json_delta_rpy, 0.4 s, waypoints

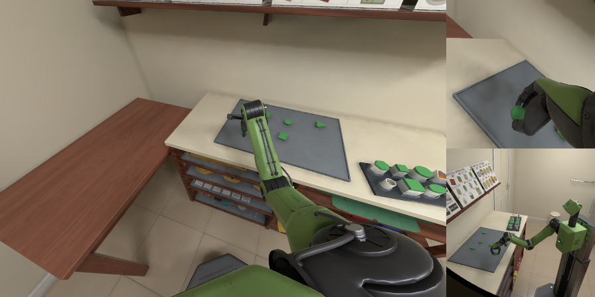R 623 -297 94, 1 0 -100, 89 -45 0, 26, tips 15 27 124, 24 68 125, 6 68 125, -10 41 58. Base. Head -18 48. Camera 125 -24 592, 64 -21 -74, -31 -95 0

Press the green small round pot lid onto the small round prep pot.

{"arm": {"position": {"x": -11.8, "y": -6.6, "z": 4.6}, "rotation": {"roll": -0.1, "pitch": 0.5, "yaw": -1.6}, "grip": 0.12, "thumb": {"thumb_x": 3.2, "thumb_y": 30.7, "thumb_z": -12.6}, "index": {"index_x": -2.5, "index_y": -16.6, "index_z": -4.9}, "middle": {"middle_x": -0.7, "middle_y": -15.7, "middle_z": -6.8}, "ring": {"ring_x": 0.0, "ring_y": 1.6, "ring_z": -2.9}}, "head": {"pan": 0.2, "tilt": 0.1}}
